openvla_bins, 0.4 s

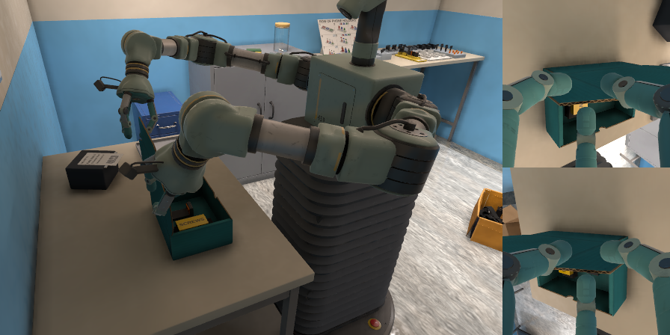R -309 -92 919, -2 99 -12, 19 13 97, 29, tips 0 -23 147, 19 11 147, -20 11 146. L -173 52 674, -48 48 73, -71 -70 0, 29, tips 0 23 146, 19 -12 146, -20 -11 146. Base. Camera 602, 3 -87 -50

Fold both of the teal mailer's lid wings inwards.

135 148 129 127 161 124 52 128 128 128 128 128 128 128 128 128 125 139 146 144 111 103 53 128 128 128 128 128 128 128 128 128 128 128 128
